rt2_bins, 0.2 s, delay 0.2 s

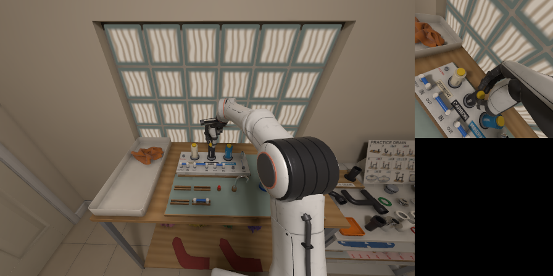R 703 279 171, -6 -2 -100, 86 50 -6, 27, tips 21 41 177, 34 90 178, 9 90 178, -14 61 80, -31 59 73. Base. Camera 28 174 697, 80 16 -58, 19 -98 0

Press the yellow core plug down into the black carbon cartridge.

0 128 128 129 128 128 128 193 128 128 128 128 128 128 128 128 128 128 127 130 128 128 127 128 128 128
